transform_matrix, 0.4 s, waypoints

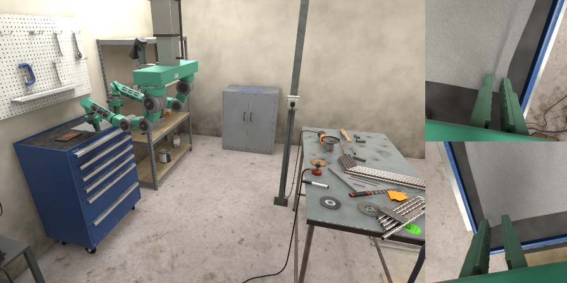R 595 -122 129, 0 21 -98, 100 0 0, 18. L 591 113 80, 0 -21 -98, -100 0 0, 13. Base. Camera -783 1549 774, 28 -87 -40, -95 -30 -1
right matrix: 0.000 1.000 0.000 0.595 0.978 0.000 0.210 -0.122 0.210 0.000 -0.978 0.129; gripper: 0.018
left matrix: -0.002 -1.000 0.002 0.591 -0.978 0.002 -0.206 0.113 0.206 -0.003 -0.978 0.080; gripper: 0.013
base: 0.000 0.000 0.000

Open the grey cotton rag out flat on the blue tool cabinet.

right matrix: 0.000 1.000 0.000 0.594 0.978 0.000 0.210 -0.123 0.210 0.000 -0.978 0.129
left matrix: -0.001 -1.000 -0.003 0.590 -0.978 0.002 -0.207 0.113 0.207 0.003 -0.978 0.113; gripper: 0.014
